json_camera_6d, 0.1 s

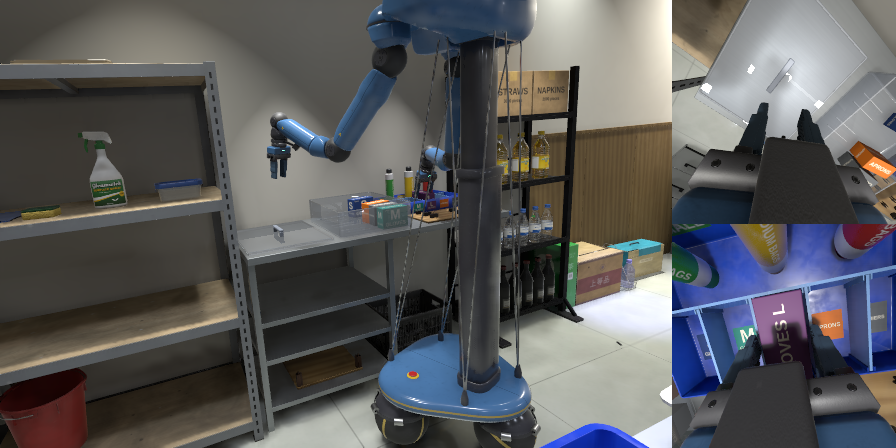R 460 -167 2133, -6 85 52, 92 -15 37, 69. L -246 -210 1726, -6 94 32, 62 -22 75, 42. Base. Camera 1234, -7 -97 -22
{"right": {"position": [0.460, -0.167, 2.133], "rotation": [-0.396, -0.496, 0.773, 0.916, -0.154, 0.370], "gripper": 0.069}, "left": {"position": [-0.246, -0.210, 1.726], "rotation": [-0.784, -0.244, 0.571, 0.618, -0.219, 0.755], "gripper": 0.042}, "base": [0.000, 0.000, 0.000]}

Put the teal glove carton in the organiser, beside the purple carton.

{"right": {"position": [0.457, -0.186, 2.128], "rotation": [-0.396, -0.496, 0.773, 0.916, -0.154, 0.370], "gripper": 0.069}, "left": {"position": [-0.246, -0.210, 1.725], "rotation": [-0.784, -0.245, 0.571, 0.618, -0.219, 0.755], "gripper": 0.042}, "base": [0.000, 0.000, 0.000]}
